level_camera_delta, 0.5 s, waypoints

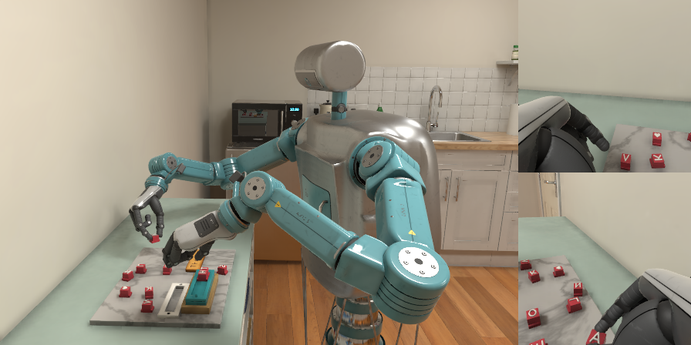R -277 418 1050, 37 82 -44, -76 0 -65, 5, tips 15 32 124, 16 60 125, 7 44 67. L -144 360 773, -31 82 48, 84 -1 55, 29, tips 15 -16 124, 15 -77 125, 7 -43 74. Base. Camera 490, 0 23 97, 100 -1 0

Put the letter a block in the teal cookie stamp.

R571484407500542500495t501511497i502489497m500500497 L500500500500500500499t500500500i500500500m500500500 B500500500
